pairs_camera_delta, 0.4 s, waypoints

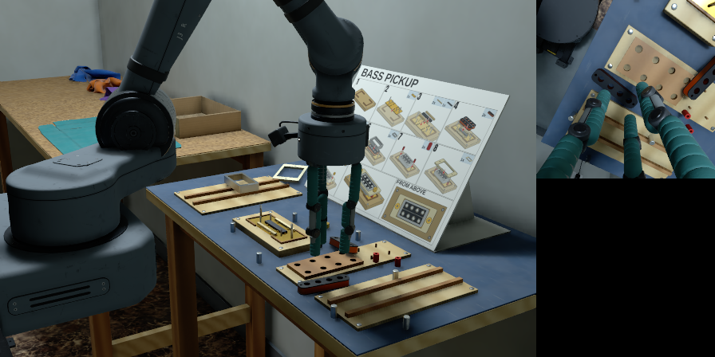R 92 99 1061, -1 95 31, -24 -30 92, 39. Base. Camera 493, -1 -95 -31

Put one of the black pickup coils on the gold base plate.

position x=+6 y=+23 z=-12 rotation rx=+0.3 ry=-6.8 rz=-3.2 | base forward=+0 left=+0 turn_left=+0.0
